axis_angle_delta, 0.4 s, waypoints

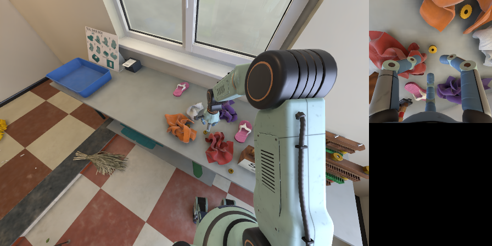R 475 132 104, -1 -1 -100, 100 -9 -1, 45, tips 0 -31 147, 26 15 147, -27 16 147. Base. Camera 42 219 774, 54 8 -84, 14 -99 0

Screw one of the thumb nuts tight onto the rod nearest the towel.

position: 0.5 0.7 -7.9; rotation: 0.58 -0.63 -0.51 0.6; gripper: 4.5; thumb: 0.0 0.0 0.0; index: 0.0 0.0 0.0; middle: 0.0 0.0 0.0
